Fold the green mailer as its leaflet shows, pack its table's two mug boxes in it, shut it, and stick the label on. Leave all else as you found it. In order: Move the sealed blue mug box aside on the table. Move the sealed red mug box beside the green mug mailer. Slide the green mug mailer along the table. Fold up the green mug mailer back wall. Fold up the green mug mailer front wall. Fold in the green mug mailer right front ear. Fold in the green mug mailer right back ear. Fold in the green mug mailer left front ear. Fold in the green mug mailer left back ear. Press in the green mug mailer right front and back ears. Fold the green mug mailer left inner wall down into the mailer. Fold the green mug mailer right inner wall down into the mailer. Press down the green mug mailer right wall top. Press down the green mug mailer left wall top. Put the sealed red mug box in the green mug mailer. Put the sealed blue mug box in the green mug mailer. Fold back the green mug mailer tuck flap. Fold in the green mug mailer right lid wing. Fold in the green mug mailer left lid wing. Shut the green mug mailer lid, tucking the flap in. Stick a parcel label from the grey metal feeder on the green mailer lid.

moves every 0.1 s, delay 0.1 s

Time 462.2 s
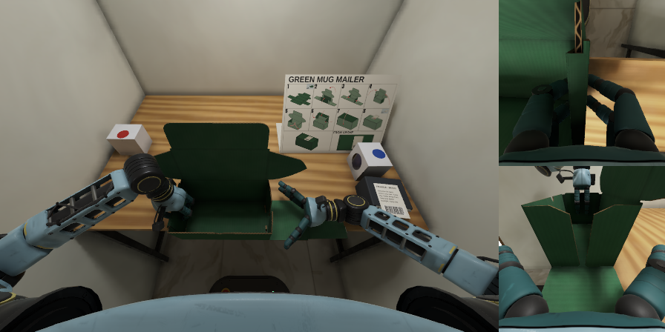C555 R526634300401514500500500600112t519406613i519594613m481594613r481406613e617590243 L451635300506600500400506500002t518511630i519493630m481493630r481511630e390585251 E500554

R480495500
R480496500
R480497500
R479498500
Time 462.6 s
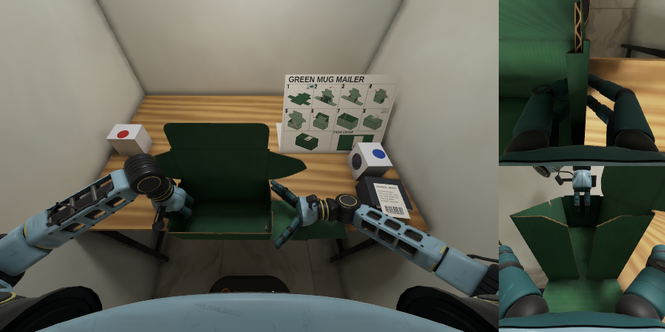C555 R520633300401514500500500600112t519406613i519594613m481594613r481406613e615592244 L452635300506600500400506500002t518511630i519493630m481493630r481511630e390585251 E500554

R484499501
R491500500
hold
R499500500
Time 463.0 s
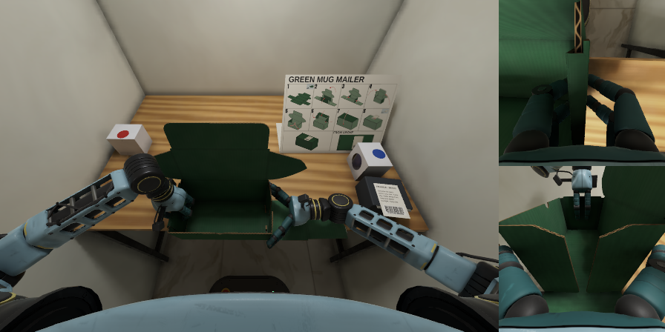C555 R515633300401514500500500600112t519406613i519595613m481594613r481406613e613594245 L452635300506600500400506500002t518511630i519493630m481493630r481511630e390585251 E500554

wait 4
R499501501
hold
hold
hold
R501500501t500509506i500491506m500491506r500509506
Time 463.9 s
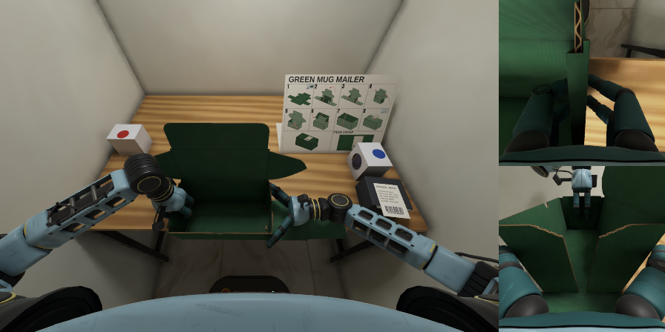C555 R515633300401514500500500600112t519405613i519595613m481594613r481406613e613594246 L452635300506600500400506500002t518511630i519493630m481493630r481511630e390585251 E500554

R502500501t500514509i500487509m500487508r500513509
R503500500t500504503i500487509r500513509
R503499500t500495496i500503498m500491505r500505503
R503499500m500496502r500503501
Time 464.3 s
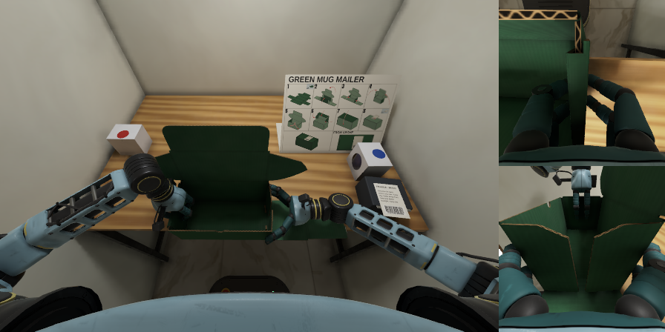C555 R516633300401514500500500600112t519413618i519586619m481583621r481417621e613594246 L451635300506600500400506500002t518511630i519493630m481493630r481511630e390585251 E500554

R503499500t500506504i500493505m500494504r500505503
Rm500494503
Ri500489507r500505503
Rt500505503i500492504m500494503r500505503
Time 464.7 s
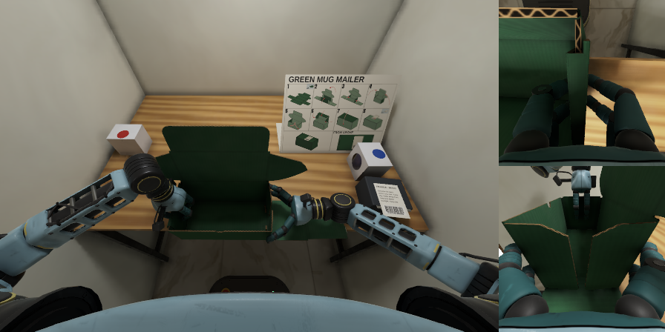C555 R517632300401514500500500600112t519415620i519584621m481579623r481420622e614593245 L452635300506600500400506500002t518511630i519493630m481493630r481511630e390585251 E500554

Rr500506503
Ri500496502
hold
hold
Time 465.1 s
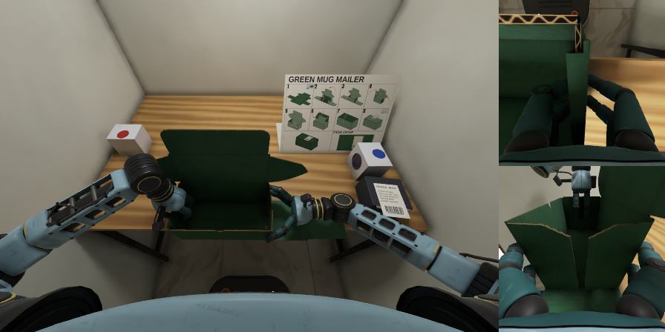C555 R517632300401514500500500600112t519417621i519580622m481577624r481421623e614593245 L451635300506600500400506500002t518511630i519493630m481493630r481511630e390585251 E500554

hold
Ri500496502m500495503r500505503
Rt500502501i500495502m500493503r500506503
Rt500503502i500494503m500492504r500508504
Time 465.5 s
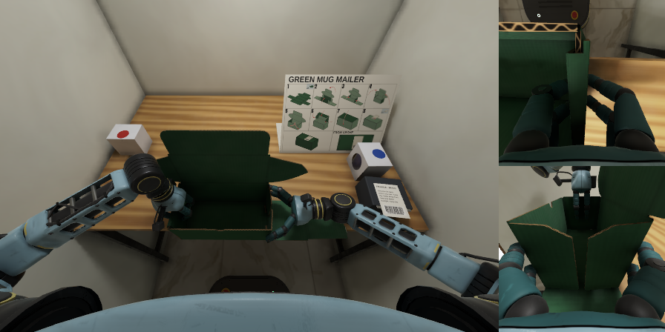C555 R517632300401514500500500600112t519418621i519579623m481576624r481422624e614593245 L451635300506600500400506500002t518511630i519493630m481493630r481511630e390585251 E500554

R499500499t500504502i500494503m500491504r500509504
Rt500504502i500494503m500490504r500511505
Ri500493504m500489505r500512506
Rt500504502i500492504m500487505r500512505
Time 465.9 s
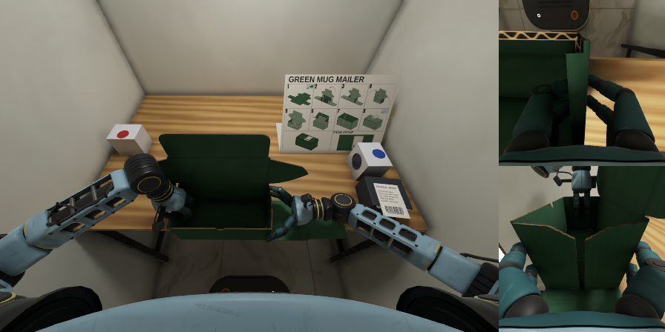C555 R517632300401514500500500600112t519421623i519577624m481575625r481424624e614593245 L451635300506600500400506500002t518511630i519493630m481493630r481511630e390585251 E500554

Rt500504502i500492504m500486505r500513505
Rt500504502i500491504m500485506r500515506
Rt500504502i500490504m500484506r500516506
Rt500502501i500495503m500491504r500509504
R496501500t500499500i500500501m500499500r500501500
R500501500t500497498i500503498m500502498r500498498
R510501500t500495497i500504497m500504497r500496497
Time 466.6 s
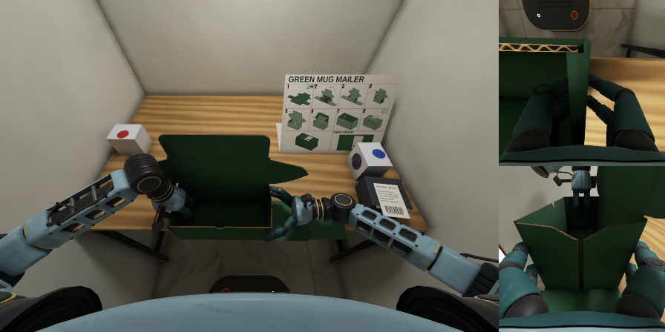C555 R517632300401514500500500600112t519422623i519576625m481574625r481424624e614593245 L451635300506600500400506500002t518511630i519493630m481493630r481511630e390585251 E500554

R521501500t500491495i500510494m500510495r500490495
R528500500t500493496i500510494m500511494r500490495e512487495
R525500500t500495497m500509495
R516500500m500505497
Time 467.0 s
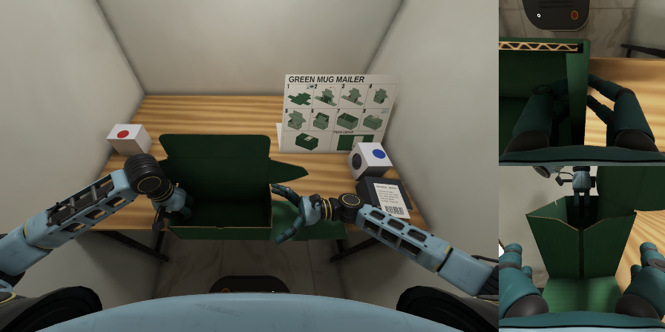C555 R525632300401514500500500600112t519414619i519586619m481584620r481414619e617590243 L451635300506600500400506500002t518511630i519493630m481493630r481511630e390585251 E500554

Rm500503498
Rm500503498r500499499
hold
hold
Re498504496
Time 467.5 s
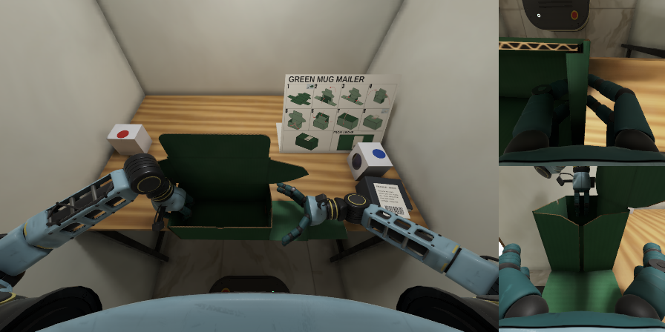C555 R527632300401514500500500600112t519413618i519587618m481586619r481413618e618589243 L452635300506600500400506500002t518511629i519493630m481493630r481511630e390585251 E500554

Re492513488
R499500500e485522479
Re478528474
R499500500e471530472
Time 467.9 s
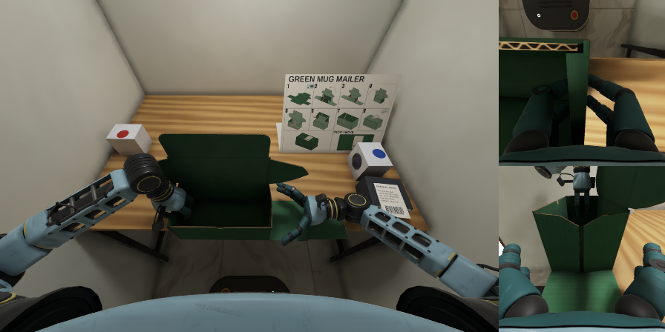C555 R527632300401514500500500600112t519413618i519587618m481586619r481413618e615592240 L451634300506600500400506500002t518511630i519493630m481493630r481511630e390585251 E500554

Re465531472
Re459531474
Re454531477
Re448529481
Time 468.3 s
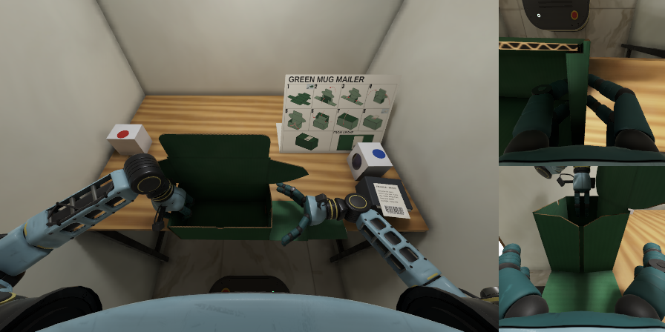C555 R527632300401514500500500600112t519413618i519587618m481586619r481413618e604603230 L452635300506600500400506500002t518511629i519493630m481493630r481511630e390585251 E500554

Re455522487
hold
hold
hold
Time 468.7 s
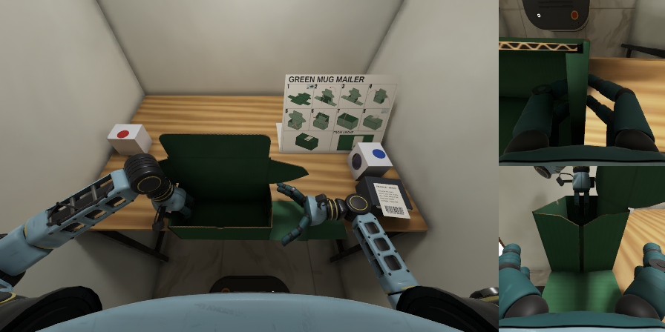C555 R527632300401514500500500600112t519413618i519587618m481586619r481413618e589611225 L452635300506600500400506500002t518511629i519493630m481493630r481511630e390586251 E500554

hold
R512499490509505497500t500507504i500493504m500493504r500507504
R525497479518510495500t500513508i500487508m500487508r500513508
R534496470525513493500t500512508
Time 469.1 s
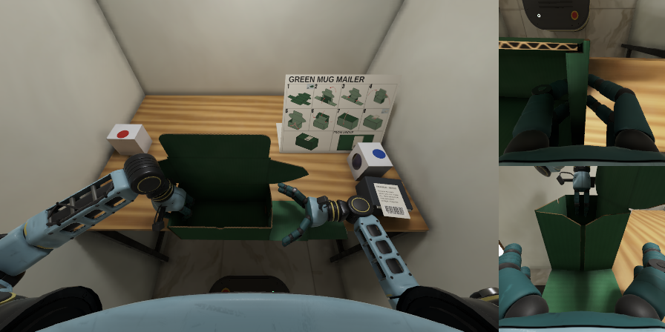C555 R529632298401515504504495600112t519416620i519584620m481584620r481416620e589611223 L452635300506600500400506500002t519511629i519493630m481493630r481511630e390585251 E500554

R535495468527514493500t500511507i500489507m500489507r500511507
R534497469528513492500
R532500470528513491500t500509504i500486506m500486506r500514506
R528506473529512489500t500504502i500496502m500496502r500504502
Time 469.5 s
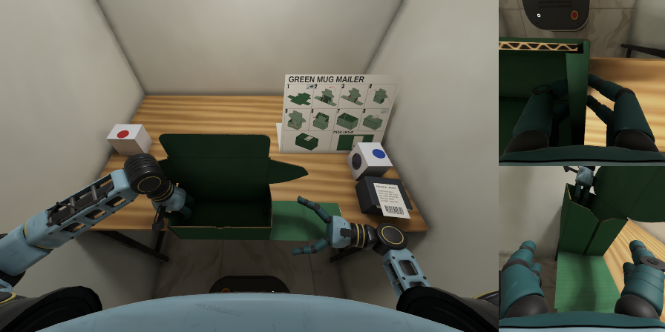C555 R541631288405519526517462591112t519429628i519572628m481572628r481428628e589604202 L452635300506600500400506500002t518511629i519493630m481493630r481511630e390585251 E500554

R523511475529511487500t500504502i500496502m500497502r500504502
R519516478529510484500i500499501m500500501r500501501
R517520479528510482500
R516521479528510481500i500499501r500501501
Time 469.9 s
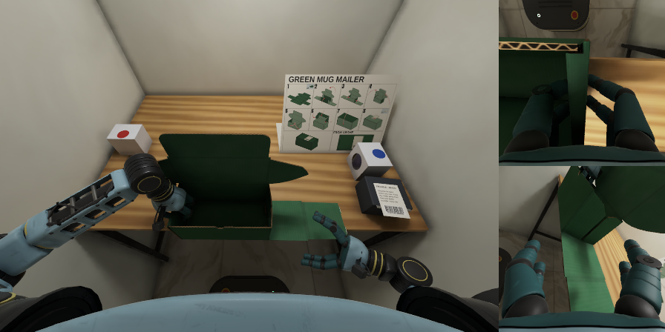C555 R550635280414521546520430569112t519434631i519567630m481567630r481433630e579597188 L452635301506600500400506500002t518511629i519493630m481493630r481511630e390586251 E500554

R515522480528510481500
R514522480528510481500
R515523481527511481500
R516525482526511481500
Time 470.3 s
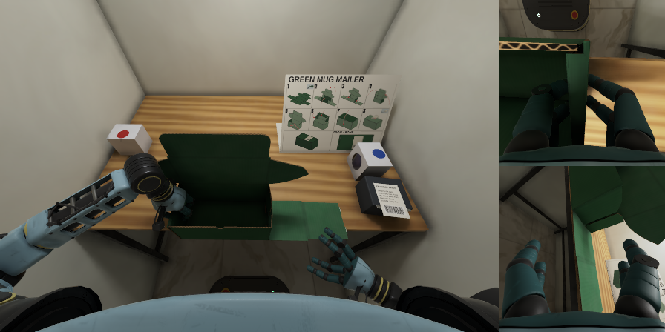C555 R556642273426521564508408539112t519434631i519566631m481566631r481434631e566593181 L452635301506600500400506500002t518511629i519493630m481493630r481511630e390586251 E500554

R516529484524512483500
R518537489518515487500
R520546495512518492500
R522552503506520497500
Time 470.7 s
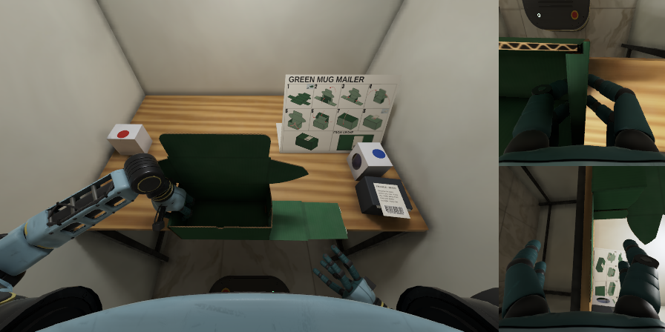C555 R562653268441514579495401513112t519434631i519566631m481566631r481434631e556594183 L452635301506600500400506500002t518511629i519493630m481493630r481511630e390586251 E500554

R521551512503519499500
R515536529501515500500
R509516543500508498500
R509488538499500491500
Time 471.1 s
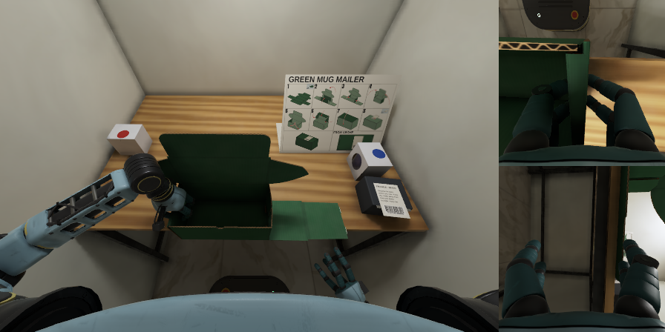C555 R569669274458509590496400508112t519434631i519566631m481566631r481434631e554603194 L452635301506600500400506500002t518511629i519493630m481493630r481511630e390586251 E500554

R511466522498494483500
R513451508497490476500
R511446504497488473500
R508449504496485474500e518477470
